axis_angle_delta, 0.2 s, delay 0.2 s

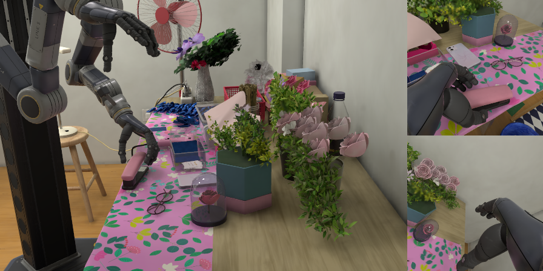R 544 -18 375, 34 2 -94, 80 52 30, 96, tips 15 -12 123, 21 106 124, 4 106 125, -13 107 122, -28 104 102. L 352 98 55, 35 -47 -81, -80 -59 0, 54, tips 15 -14 124, 21 -82 125, 4 -83 125, -12 -83 122, -28 -85 109. Camera 1382 -586 547, -69 64 -33, 69 73 -4

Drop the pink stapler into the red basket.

right position: 0.0 0.0 0.0
left position: 0.0 0.0 -1.9; rotation: -0.05 0.06 1.00 0.5; gripper: 5.6; thumb: 0.0 0.3 0.0; index: 0.0 0.0 0.0; middle: 0.0 0.1 0.0; ring: 0.0 0.0 0.0; little: 0.0 0.0 0.0
